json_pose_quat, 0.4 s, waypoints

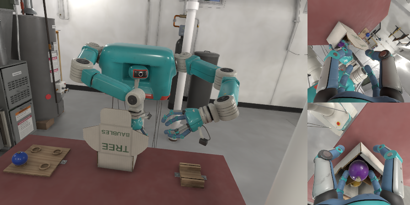R 447 39 74, -1 -2 -100, 100 -4 -1, 81, tips 0 -51 124, 51 0 123, 0 44 123, -45 0 124. L 579 182 232, -6 -87 -49, 100 -7 0, 46, tips 0 29 123, 29 0 123, 0 -30 123, -30 0 123. Base. Camera 1201 130 564, -93 -1 -36, -5 99 9
{"right": {"position": [0.447, 0.039, 0.074], "rotation": [0.004, 0.721, 0.693, -0.008], "gripper": 0.081, "thumb": [0.000, -0.051, 0.124], "index": [0.051, 0.000, 0.123], "middle": [0.000, 0.044, 0.123], "ring": [-0.045, 0.000, 0.124]}, "left": {"position": [0.579, 0.182, 0.232], "rotation": [0.345, 0.632, 0.587, -0.370], "gripper": 0.046, "thumb": [0.000, 0.029, 0.123], "index": [0.029, 0.000, 0.123], "middle": [0.000, -0.030, 0.123], "ring": [-0.030, 0.000, 0.123]}, "base": [0.000, 0.000, 0.000]}

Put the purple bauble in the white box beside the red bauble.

{"right": {"position": [0.441, 0.046, 0.069], "gripper": 0.078, "middle": [0.000, 0.040, 0.123], "ring": [-0.041, 0.000, 0.124]}, "left": {"index": [0.030, 0.000, 0.123]}}
